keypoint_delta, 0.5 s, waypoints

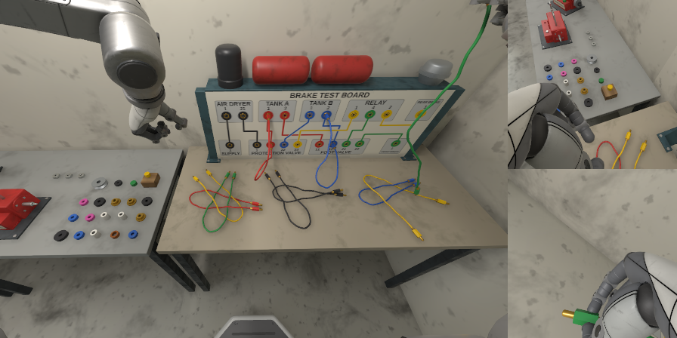R 457 52 504, -11 7 99, 99 5 10, 2, tips 17 37 122, 20 62 122, 7 49 67, -12 46 60. L -207 302 417, 35 83 44, 92 -39 1, 10, tips 17 -32 123, 18 -70 124, 7 -47 80, -11 -43 71. Base. Head -1 47. Camera 704, 0 73 68, 100 0 0

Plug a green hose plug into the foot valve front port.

R500500500504500500495500500t501522490i502482490m500500500r500500500 L500500500504498500496502500t500501500i500500500m500500500r500500500 B500500500
